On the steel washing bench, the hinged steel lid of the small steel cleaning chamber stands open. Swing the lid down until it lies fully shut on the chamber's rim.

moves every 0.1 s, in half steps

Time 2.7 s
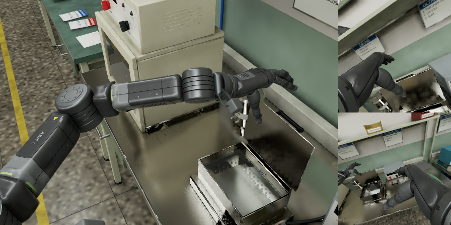C541 R507602299510564576599492494096t515488623i521606624m504606625r487607622l472604602e522600207 L560633410559580510428557461096t515512623i521394624m504394625r487393622l472396602e439630408

L511492493510502500500
hold
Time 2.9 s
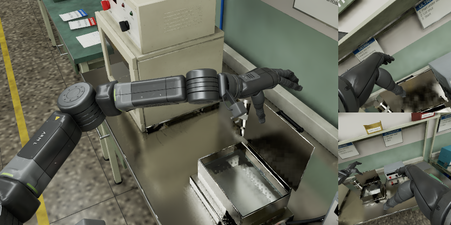C541 R507602299510564576599492494096t515488623i521606624m504606625r487607622l472604602e522600207 L561633409558580513427559464096t515512623i521394624m504394625r487393622l472396602e440629407

hold
hold
hold
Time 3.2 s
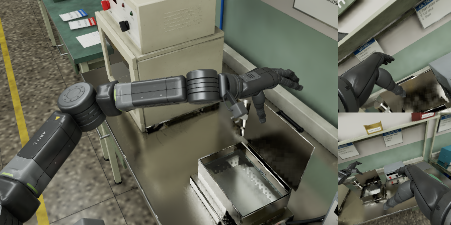C541 R507602300510564576599492494096t515488623i521606624m504606625r487607622l472604602e522600207 L562633409558580513428559464096t515512623i521394624m504394625r487393622l472396602e440629407

hold
L495496496
L495494496
